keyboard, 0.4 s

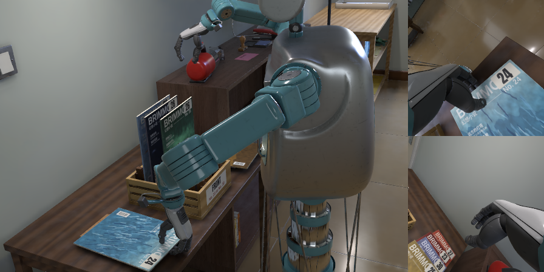R -88 451 1703, -17 98 3, -97 -17 17, 30, tips 15 24 125, 21 69 126, 4 69 126. L -154 820 1083, -46 85 27, -73 -53 43, 25, tips 15 -26 124, 21 -66 125, 4 -67 125. Base. Camera 842, -3 41 91, 100 6 0

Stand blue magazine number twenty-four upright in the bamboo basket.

L> r3 x9 thumb 0 -7 1 index 0 1 -1 middle 0 4 -1
